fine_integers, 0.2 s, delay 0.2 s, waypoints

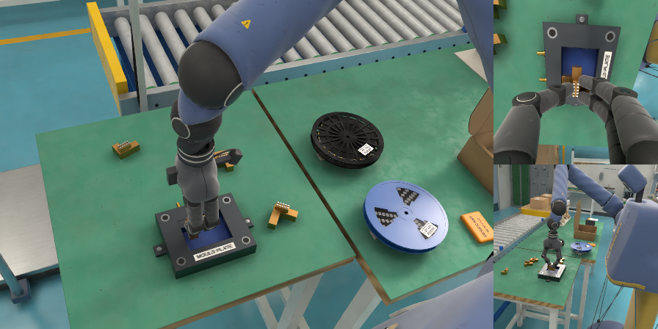R 526 84 85, 0 0 -100, -100 10 0, 6, tips 0 -14 176, 15 14 178, -15 14 177. Camera 84 294 805, 54 -38 -75, -48 -87 10
52595,8403,8542,-21089,23276,-83,563,0,-1433,17578,1517,1374,17789,-1517,1385,17746

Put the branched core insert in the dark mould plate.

52652,8485,8541,-21131,23207,-99,0,0,737,16499,1517,-518,16981,-1517,-395,16990
